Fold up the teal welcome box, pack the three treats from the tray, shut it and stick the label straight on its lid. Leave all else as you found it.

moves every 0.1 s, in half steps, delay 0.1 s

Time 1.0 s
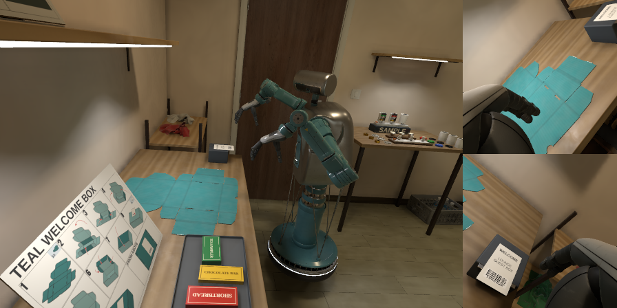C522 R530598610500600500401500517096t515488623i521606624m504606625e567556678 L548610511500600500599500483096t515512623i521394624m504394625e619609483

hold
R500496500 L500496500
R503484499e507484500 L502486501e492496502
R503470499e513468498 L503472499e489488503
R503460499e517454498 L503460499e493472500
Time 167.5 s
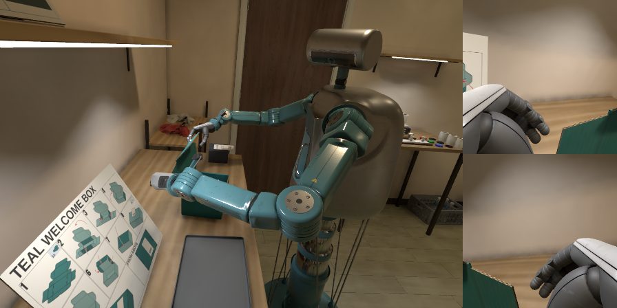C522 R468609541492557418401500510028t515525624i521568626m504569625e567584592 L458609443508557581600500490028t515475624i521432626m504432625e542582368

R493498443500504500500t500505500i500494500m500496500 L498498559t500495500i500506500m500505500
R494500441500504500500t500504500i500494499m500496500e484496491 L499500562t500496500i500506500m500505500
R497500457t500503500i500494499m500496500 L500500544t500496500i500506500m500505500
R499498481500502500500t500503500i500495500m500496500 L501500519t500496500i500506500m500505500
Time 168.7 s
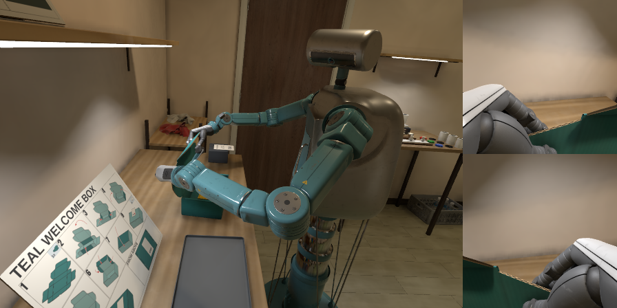C522 R467609529489557419401500514002t515536625i521553626m504554625e565583591 L458609456507557582600500491000t515463625i521448626m504448625e539584372

R511502497500532500500t501511497i500493498m500499499 L519500499500466500500
R513498494500534500500t501518494i499489495m500498497 L518498501500464500500t501483494m500505498
R513498494500536500500t502519493i499487494m500495497 L514498504500464500500
R511498493500536500500 L513498505502464501500
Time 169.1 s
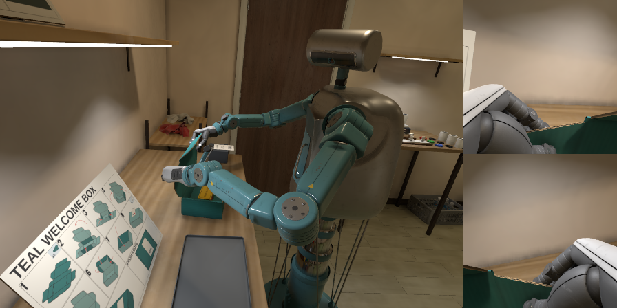C522 R469609528471558424407500536000t515539624i521551625m504554625e570589591 L461609455488558581599500515000t515461624i524450625m504446625e545589371

R511498493500536500500 L515498506502462501500
R513496489499536502500m501494497e514546464 L517498507500462500500
R514496487499536502500i497488495m501493497e510542459 L516498509500462500500
R513496485498536499500e504542454 L516498512502464501500t504484494m501507496
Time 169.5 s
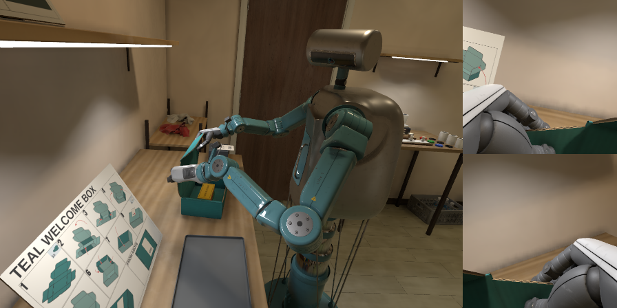C522 R471609528451558434419500559000t514540624i523551625m504555625e574598584 L463609456467558574591500541000t514461624i524450625m504446625e550600378

R514498483498536499500e498540448 L517500514502464501500
R515498478500536500500 L518500517501464498500
R515498470500536500500t505516494i498487494 L522500526501464498500
R516498461500534500500 L524498535500464500500
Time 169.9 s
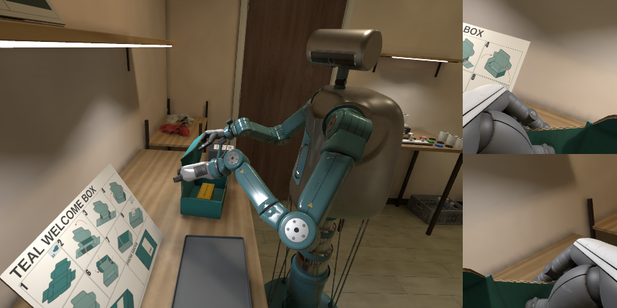C522 R473608527436558450438500579000t514541623i522552626m505555626e573606573 L466608456448558563577500564000t514460624i524450625m504445625e552610391

R512498447497524501500 L522498550500474500500t505485494i495514494
R505500436498512499500 L516500565500488500500
R499502446e480504459 L509502553t503485494m500504498
R498500464500496500500t500516494i496482493m500497498 L505502535501502498500t500484494i502518493m500504499
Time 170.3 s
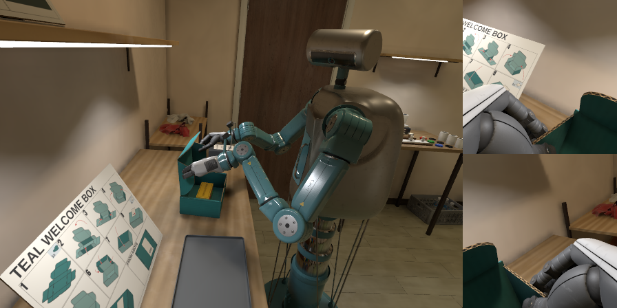C522 R475608519428558462454500589000t519540624i524557627m505553624e569610561 L469607464436557552564501577000t518460623i516444627m504446624e552615405

Rt498517493i496482493 L505504528
hold
hold
Rt499512495i500482494m500494497 Lt497490496i498518494m501505498
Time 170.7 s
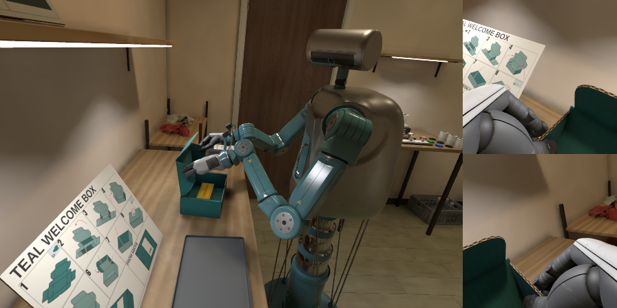C522 R475608518427558464455499589001t518542623i519560628m504556625e569610561 L469608464436558550562501578000t521457623i522441628m504445625e552615407

Rt500504498i501493498m500497499 Lt498496498i499507498m500502499
Rt500499500i501500500m501500500 Lt499500500i499500500m500499500
Rt500498501i500500499m501500500 Lt499501500i500499500m500499500
R500502484t499498500i500498499m500500499 Lt499502500i500501499m500500499
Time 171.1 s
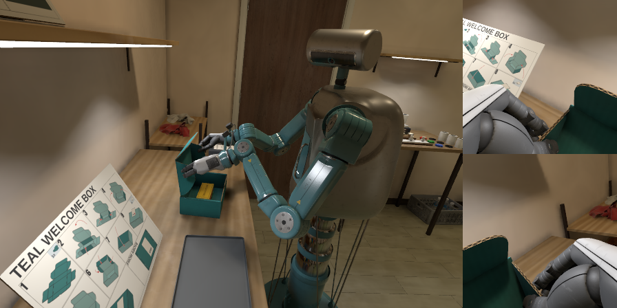C522 R475608517427557462454499589007t519541623i520565628m504560627e569610560 L470608466436558551563501578004t521458623i522436629m504442627e552615407

Rt499498500i499498499m500499498 Lt500502500i500502499m500500499
Rt499496499i500500498m500502498 Lt499505500i500499499m500498499
Rt498487500i500504497m500508498 Lt497514501i500491498m500491499
Rt497479500i501509496m500514498 Lt495520501i499488496m501486498
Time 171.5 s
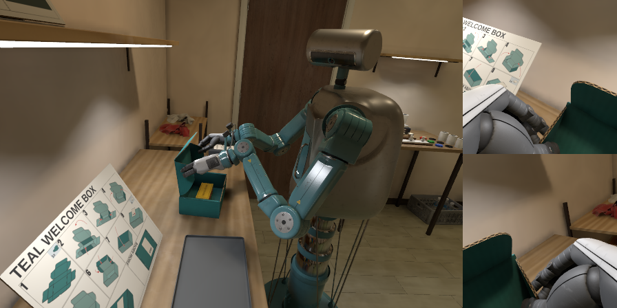C522 R475608516428557461452500588013t518537623i519568627m504562625e569610560 L470608467437557553564500577011t520462623i522432628m504440626e552615407

Rt498479501i502513496m500519499 Lt496522501i499485495m501479498
Rt499482501i503516497m500517501 Lt497520500i499484494m501477497
Rt499490500i503513498m500509501 Lt498512500i500488496m501480498
Lt499505500i500492498m500489499
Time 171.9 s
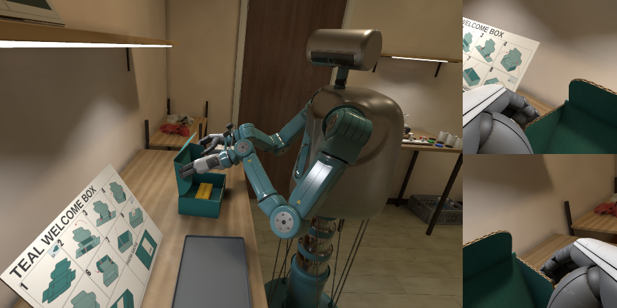C522 R475608515428557460451500587055t516514625i521585623m504582625e569610560 L470608467438557553565500576057t516487624i520414622m505416623e552615407

Ri500500501 Li500498500m500502502
R500500500t500499500i499495502 L501500498i500501501m499507502
R504500509i499493502 L503500490i500504502m499508502
R508500518m501499500 L507500481500502500500i501506503m500506501
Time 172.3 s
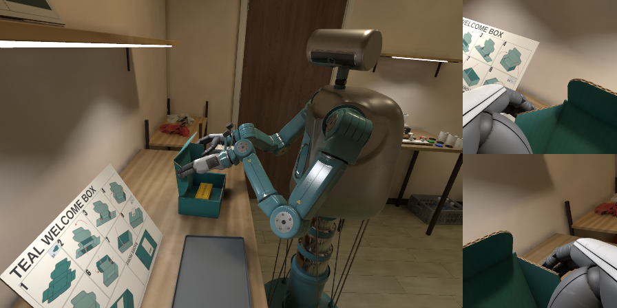C522 R475608516429557460451500587060t515511624i522587624m504584625e569610561 L470608467438557553565500576063t515489624i520410622m504413625e552615406

R516498525500496500500i499497501 L509500473500506500500i501506503m500505501e508494458
R522498529500490500500 L516498468500510500500m500502500
R545494530500484500500 L536494461500514500500i500503501m500500499
R565490531501482498500m499500500e551490571 L558490460498518499500m500499500
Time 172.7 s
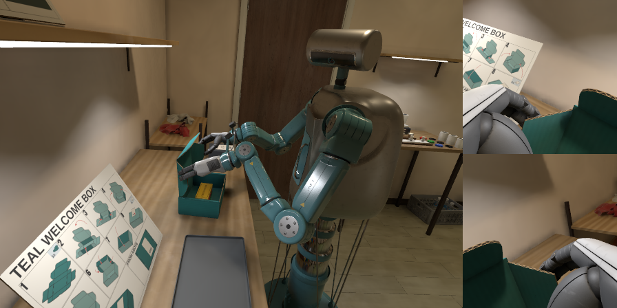C522 R479608521431557456447500585058t515510624i521583625m505583625e575610569 L473607461441557557569500572057t515489625i521416625m504418626e556613395

R551490527507478495500 L546490464490522497500m500499500
R520492525517474491500 L515492470483526493500
R497492526521472487500 L494494474477528491500
R494492527521472487500 L491492476475528490500
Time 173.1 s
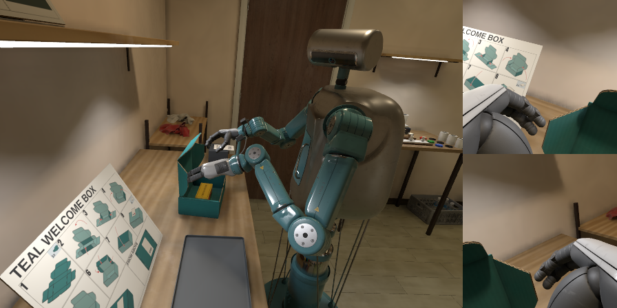C522 R488606526442564450433497574058t515510624i521583625m504583625e579603582 L480606454453564561580503559057t515489625i521417625m504417625e557606381

R499492525521474487500 L493490475477528491500e472446449
R499492525521472487500 L493490475477528491500e475444451
R496494523520472489500 L492494477478528494500e480446459
R494494522519470490500 L491496479480530495500
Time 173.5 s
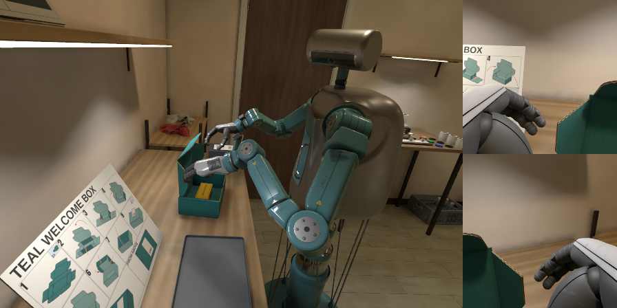C522 R488605532459577451419493558058t515510624i521583625m504583625e577594591 L479604448469577556591507540057t515489625i521417625m504417625e551595371

R494496522518468492500 L490496481481530496500
R491496520516468496500 L487496483483532497500
R490498517514468496500 L486498485485534498500
R488500516514466496500 L485500487487534499500
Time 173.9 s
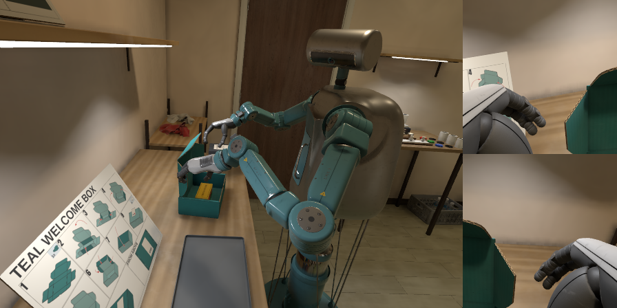C522 R487604536474585454407491537058t515510624i521583625m504583625e576586596 L478604444484585551598509517057t515489625i521417625m504417625e549586365

R485500514513464498500 L484500488488534500500
R483502513509464501500 L481502489490534501500
R483502513506464501500 L480502491492536502500
R483504513506464501500 L482504492494536503500
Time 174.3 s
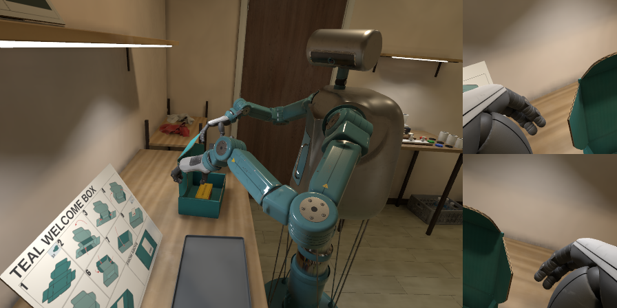C522 R484605539487589456401490511058t515510624i521583625m504583625e574581598 L474605442496589546599509491057t515489625i521417625m504417625e547580363

R482504511508464502500e483478502 L481502493495536504500
R482504508507464504500 L480504495495536504500
R480504507504464505500 L477504496495536504500
R480504507504464505500 L479506497495538504500
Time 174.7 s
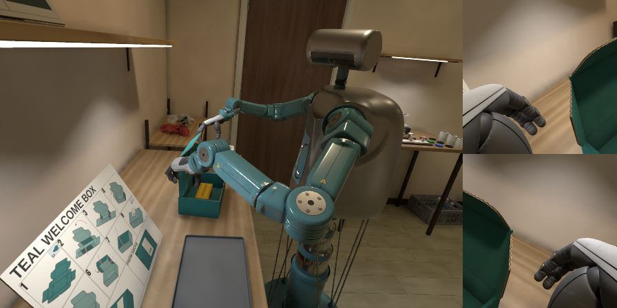C522 R481605542497590458402489484058t515510624i521583625m504583625e570578598 L470605440505590543593511465057t515489625i521417625m504417625e543578364

R478504506505464503500 L479504497497538505500
R478504506505464503500 L479504500497536505500
R477506503505462503500 L478504501495536504500
R476504498505462503500 L477506508495536504500
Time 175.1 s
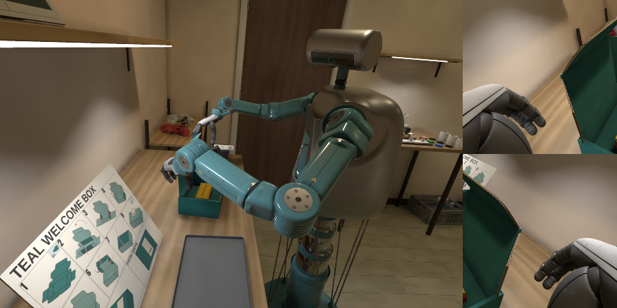C522 R477606543506592461410487458058t515510624i521583625m504583625e562577592 L466606440513592538580513441057t515489625i521417625m504417625e537579370

R469504482504466505500 L473506523497534505500
R464504463504472505500 L471504543498530503500
R467504437503482502500 L479502569496518502500
R473502418 L490500586
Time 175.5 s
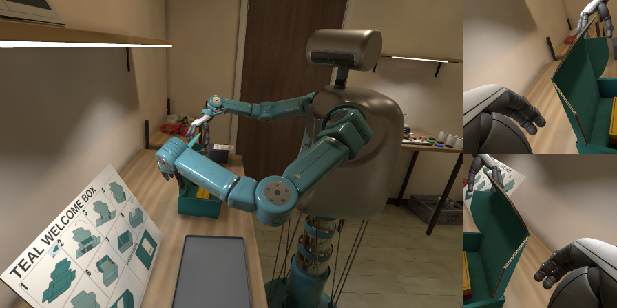C522 R470607538512593465423487438058t515510624i521583625m504583625e550575581 L461607446519593532563513424057t515489625i521417625m504417625e527580382

R487500439 L497500561
R496500475 L500498523502500501500
hold
L500500500500500500500
